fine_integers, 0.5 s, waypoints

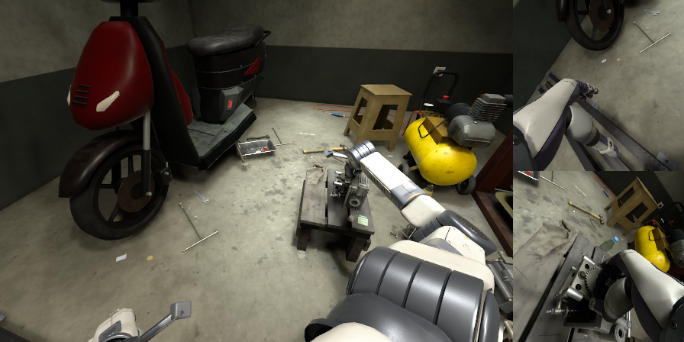R 353 -812 340, -1 -9 -100, 41 -91 7, 2, tips 17 32 107, 19 55 108, 6 43 74, -10 40 66, -22 39 60. L 382 11 347, 0 0 -100, -100 0 0, 96, tips 15 12 123, 21 -106 124, 4 -106 125, -13 -107 122, -28 -104 102. Base. Camera 113 -61 888, 58 -56 -59, -69 -72 0
35317,-81181,33972,29901,6417,-482,162,1732,3245,10697,1899,5467,10838,642,4347,7446,-989,4021,6610,-2165,3886,5978,38173,1106,34694,-22212,22216,-3,9600,1505,1198,12309,2111,-10565,12424,401,-10619,12530,-1255,-10691,12154,-2815,-10436,10223,0,0,0

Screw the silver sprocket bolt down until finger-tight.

35229,-81102,33883,30443,2773,-324,0,1823,3744,10520,1971,5194,10676,651,4359,6891,-986,4026,6099,-2077,3938,5630,38171,1108,34693,-22213,22216,-3,9600,1505,1198,12309,2111,-10565,12424,401,-10619,12530,-1255,-10691,12154,-2815,-10436,10223,3,9,1
